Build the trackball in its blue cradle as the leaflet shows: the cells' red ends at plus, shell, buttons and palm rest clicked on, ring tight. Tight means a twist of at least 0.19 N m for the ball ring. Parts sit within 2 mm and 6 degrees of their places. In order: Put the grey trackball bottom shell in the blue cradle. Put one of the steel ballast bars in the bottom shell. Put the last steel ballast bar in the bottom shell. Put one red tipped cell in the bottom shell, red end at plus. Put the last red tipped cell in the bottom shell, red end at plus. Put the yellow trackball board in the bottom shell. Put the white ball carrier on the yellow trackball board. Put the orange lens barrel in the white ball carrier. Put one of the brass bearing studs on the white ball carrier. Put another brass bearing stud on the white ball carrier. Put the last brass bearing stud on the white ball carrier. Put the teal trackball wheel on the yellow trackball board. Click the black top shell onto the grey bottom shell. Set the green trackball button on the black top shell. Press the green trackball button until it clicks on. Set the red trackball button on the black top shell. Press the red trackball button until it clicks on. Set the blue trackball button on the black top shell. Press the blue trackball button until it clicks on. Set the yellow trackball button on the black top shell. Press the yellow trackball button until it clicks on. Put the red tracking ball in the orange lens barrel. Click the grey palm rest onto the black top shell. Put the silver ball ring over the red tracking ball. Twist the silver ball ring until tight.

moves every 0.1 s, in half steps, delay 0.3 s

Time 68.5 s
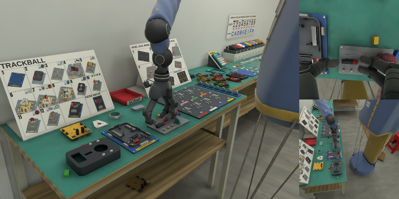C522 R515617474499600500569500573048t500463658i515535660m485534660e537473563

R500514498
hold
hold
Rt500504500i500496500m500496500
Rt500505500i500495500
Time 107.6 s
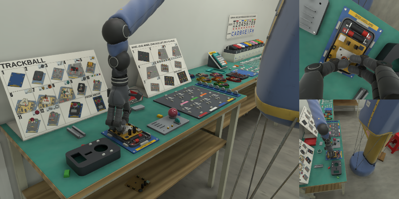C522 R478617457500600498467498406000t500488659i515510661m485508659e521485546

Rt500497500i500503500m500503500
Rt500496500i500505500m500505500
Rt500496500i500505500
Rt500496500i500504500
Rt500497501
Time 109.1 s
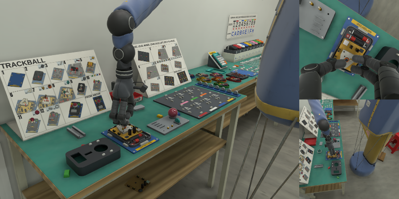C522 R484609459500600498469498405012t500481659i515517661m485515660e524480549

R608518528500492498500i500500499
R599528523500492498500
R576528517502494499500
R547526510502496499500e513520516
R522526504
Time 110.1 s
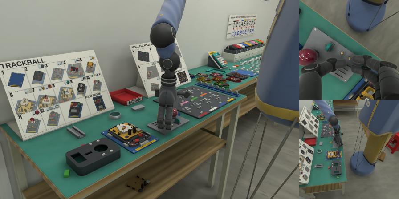C522 R523620470500600500478500402012t500482659i515517660m485516660e539488565

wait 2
R500500498
R500502498
R500502498
R499502496
R501502496
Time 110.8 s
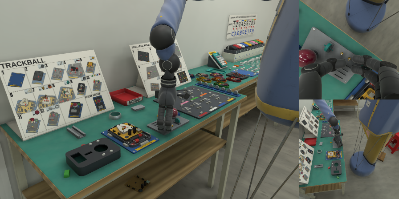C522 R522621470500600500478500402012t500482659i515517660m485516660e540489565

hold
hold
R500498498t500504500i500496500m500496500
Rt500505500i500495500m500495500
Rt500505500
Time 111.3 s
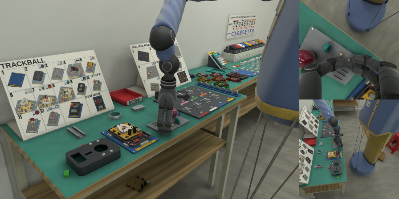C522 R522622470500600500478500402012t500482659i515517660m485516660e539490565

Rt500504500i500495500m500495500
Rt500504500i500495500m500495500
Rt500504500i500495500m500501500
Rt500500499i500499499m500499499
Rt500501498
hold
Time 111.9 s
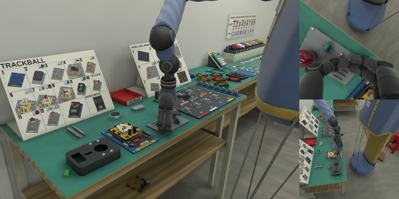C522 R522622470500600500478500402000t500488659i515511661m485510661e539490565

hold
R500496498
R500492498t500500499
R500488498
R500486498t500501499i500497498m500498499
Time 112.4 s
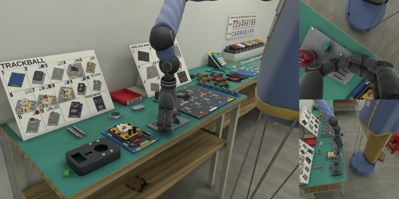C522 R522622470500600500478500402000t500488658i515511660m485511660e539490565

Rt500501500i500498499
hold
hold
R501490496
R499482498
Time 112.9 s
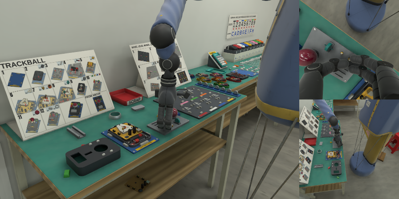C522 R522620470500600500478500402000t500488658i515511660m485509659e540488565

R487474495500502500500
R471468491500506500500
R439464487501512502500i500498499e478466482
R410464481503520505500
R393470475503522505500
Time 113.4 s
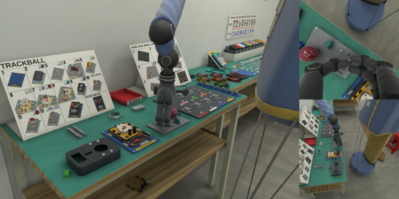C522 R520616469500600500477500403000t500488659i515511660m485509659e539486565

R389480476501524504500
R398492478501522504500e466498464
R414502482500518506500e466502462
R439510487500512506500e477512476
R467516492501508504500
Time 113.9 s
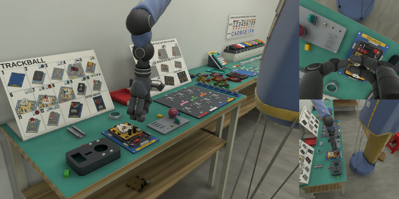C522 R492609464497600502457500410000t500488659i515511660m485509659e528479554

R489518495
R499516498
hold
hold
R501498496
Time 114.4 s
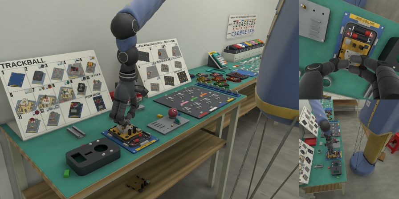C522 R482613462495600503451500413000t500488659i515511660m485509659e524482550

hold
hold
R500500500499500496500
R500504500498500491500
R500506498
